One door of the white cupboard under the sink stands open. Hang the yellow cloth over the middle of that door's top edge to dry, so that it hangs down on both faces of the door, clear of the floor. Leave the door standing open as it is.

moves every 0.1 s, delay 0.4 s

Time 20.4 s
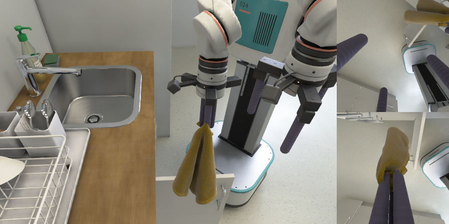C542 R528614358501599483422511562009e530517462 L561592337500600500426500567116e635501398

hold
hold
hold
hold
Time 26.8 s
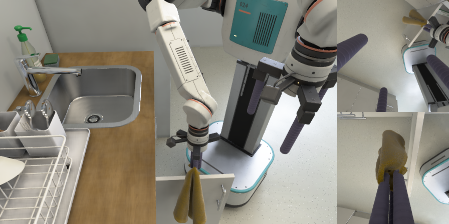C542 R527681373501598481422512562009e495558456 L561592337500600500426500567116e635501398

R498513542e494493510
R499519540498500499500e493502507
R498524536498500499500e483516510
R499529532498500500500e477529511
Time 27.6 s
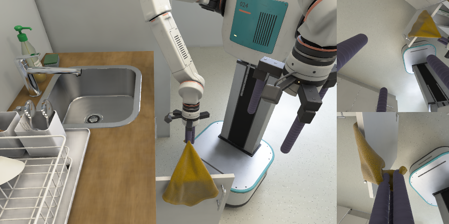C542 R525694412502597477422516561009e483553469 L561592337500600500426500567116e635501398

R500538504497500500500
R500538499497500500500
R500537494497500500500
R501534490497500500500e506536496
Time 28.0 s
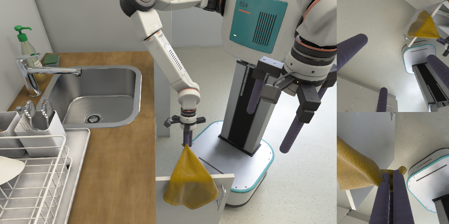C542 R524710418502596473422518560009e477568472 L561592337500600500426500567116e635501398

R501530486497500500500e510531492
R501527483
R501524481498500500500
R502519481498500500500
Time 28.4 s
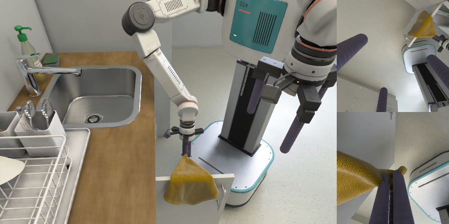C542 R524727417502595470423521560009e475587474 L561592337500600500426500567116e635501398

R501515483
R501508490499500500500
hold
hold
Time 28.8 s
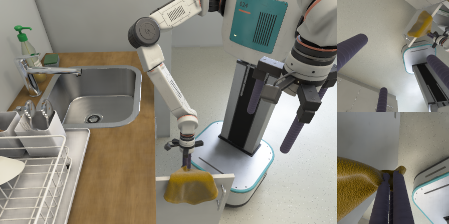C542 R525739409502594467423522559009e480599470 L561592337500600500426500567116e635501398

hold
hold
hold
hold
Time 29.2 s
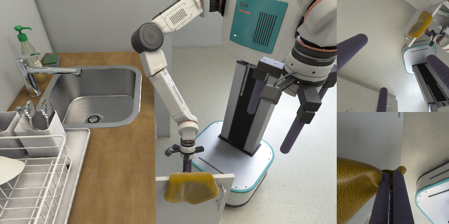C542 R525742405502594466423523559009e483603467 L561592337500600500426500567116e635501398

hold
hold
hold
hold
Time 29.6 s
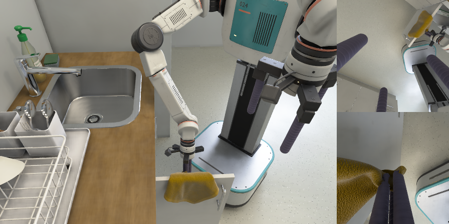C542 R525742405502594466423523559009e483603468 L561592337500600500426500567116e635501398

hold
hold
hold
R500499501500500500532
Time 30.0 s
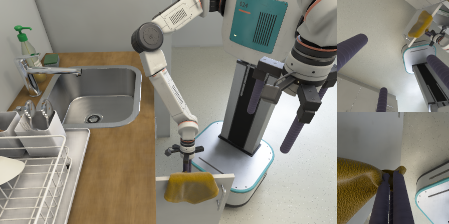C542 R525742405502594466423523559009e483603468 L561592337500600500426500567116e635501398

hold
R500500502
hold
R500499501500500500517
R500499501
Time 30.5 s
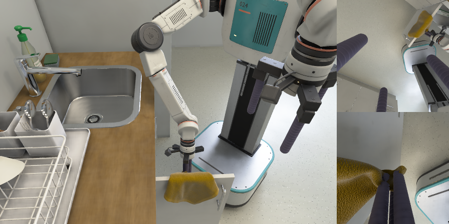C542 R525742405502594466423523559017e483603467 L561592337500600500426500567116e635501398

R500499502
hold
hold
R500499502
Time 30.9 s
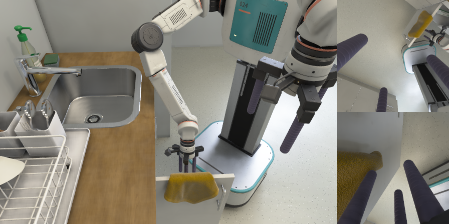C542 R525742405502594466423523559058e483603467 L561592337500600500426500567116e635501398

R500498504499500500506
R500492508
R500485513500500500517
R499477518
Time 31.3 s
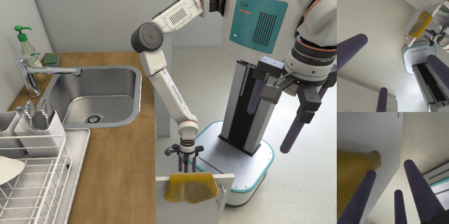C542 R525742406502594466423523559058e483603468 L561592337500600500426500567116e635501398

R499471523500500500512e485477513
R499465524
R499462523500500500513
R499460522
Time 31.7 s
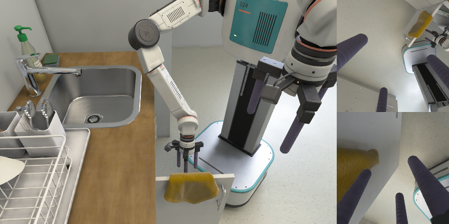C542 R525736411502594466423523559075e478599473 L561592337500600500426500567116e635501398

R499459520501500500511
R500461517e493465512
R500465515500500500504e495467511 L501499501
R500472512e497476510
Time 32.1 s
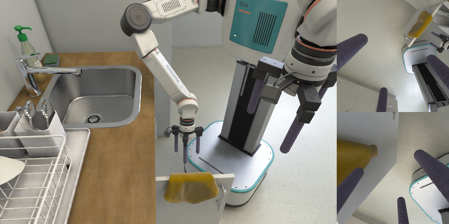C542 R524722420502594465423523559100e472590479 L561592337500600500426500567116e635501398

R500481509e499483506
R500491504e501490500
Re501497498
R500500501
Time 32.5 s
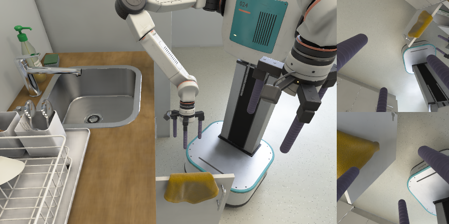C542 R524706427502594465423523559116e468575486 L561592337500600500426500567116e635501398

hold
hold
hold
hold
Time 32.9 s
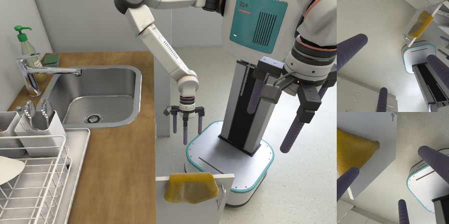C542 R524702428502594466423523559116e467571488 L561592337500600500426500567116e635501398

hold
hold
hold
hold
